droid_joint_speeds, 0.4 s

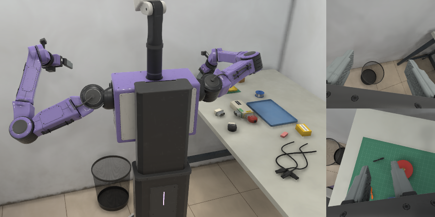R joints 119 66 46 84 101 54 -37, 617 -407 69, 44 25 -86, 49 -87 0, 38. L joints 150 117 67 130 71 90 -20, 429 386 275, 73 -36 -58, -32 -93 17, 94. Torso joints 664. Base. Camera -1156 251 906, 85 -20 -49, -22 -97 2

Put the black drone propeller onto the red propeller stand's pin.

[-0.34, -0.24, 0.17, -0.34, 0.33, 0.01, -0.51, 0.59, 0.00, 0.00, 0.00, 0.01, 0.00, 0.00, 0.00, 0.00, 0.000, 0.000, 0.000, 0.000]
